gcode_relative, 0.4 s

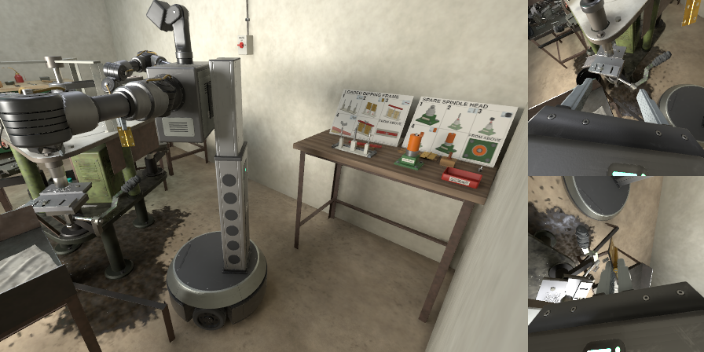R 418 -86 964, -30 43 -85, -74 46 49, 8. L 471 305 1002, 47 -62 -63, -88 -31 -35, 80. Base. Camera -327 1132 1330, 5 -90 -44, -100 -6 0

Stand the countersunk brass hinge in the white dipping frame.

T1 G91 G1 X-2.8 Y-8.9 Z33.9 A-8.2 B-8.4 C12.6 S0.4
T2 G91 G1 X0.7 Y2.4 Z1.9 A0.1 B-0.1 C0.4 S79.5
